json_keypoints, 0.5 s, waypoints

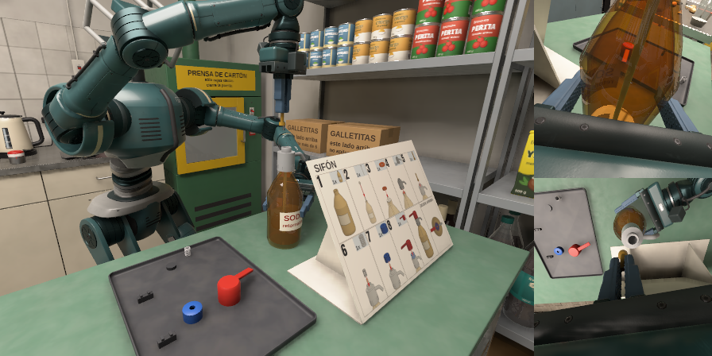R 526 -25 355, -1 0 -100, 29 96 0, 7. L 532 -12 98, 4 -97 -25, -100 -4 -1, 92. Base. Camera 783 -618 382, -43 86 -29, 89 45 1
{"right": {"points": [527.6, -24.6, 475.3, 522.4, -37.5, 355.4, 530.1, -11.9, 355.3]}, "left": {"points": [527.2, 104.2, 128.1, 476.1, -14.1, 97.4, 588.2, -9.6, 98.5]}, "base": [0.0, 0.0, 0.000]}

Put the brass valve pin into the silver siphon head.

{"right": {"points": [533.3, -7.1, 446.8, 530.3, -16.9, 326.8, 534.8, 2.6, 326.8]}, "left": {"points": [527.3, 104.4, 128.1, 481.1, -13.7, 97.5, 583.4, -9.6, 98.6]}, "base": [-0.3, -0.1, 0.000]}
